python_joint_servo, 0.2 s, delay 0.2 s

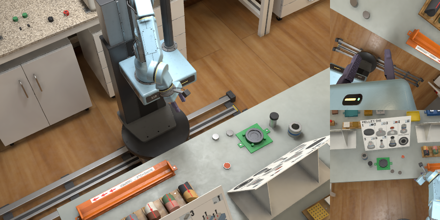R joints 14 10 -3 114 17 45 89, 523 -83 219, 42 18 -89, 64 -75 15, 58. Torso joints 475. Camera 1551 -581 1649, -57 25 -78, 48 87 -8
arm.servo_j([0.251, 0.179, -0.051, 1.981, 0.300, 0.784, 1.550])
arm.gripper.move(0.058)
torso.move(0.475)

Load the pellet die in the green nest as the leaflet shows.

arm.servo_j([0.187, 0.244, 0.016, 2.078, 0.671, 0.417, 1.723])
